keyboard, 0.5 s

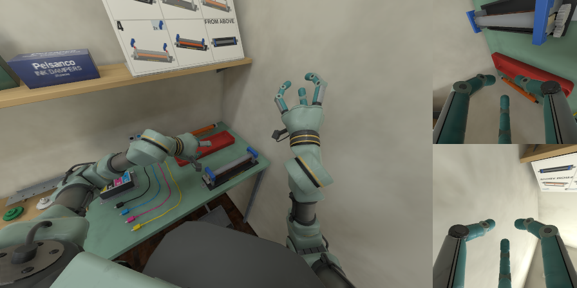R 226 146 398, 14 -45 88, -63 -73 -27, 40, tips 0 -28 146, 24 14 146, -24 14 146. L -62 401 428, 42 62 67, -28 79 -55, 40, tips 0 28 147, 24 -14 147, -24 -14 147. Base. Head 16 42. Camera 559, 0 67 74, 100 0 0

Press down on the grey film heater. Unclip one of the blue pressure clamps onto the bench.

R> a25 f104 w38 k28 q3 l21 x1 L> d8 f26 s31 k12 j22 x1
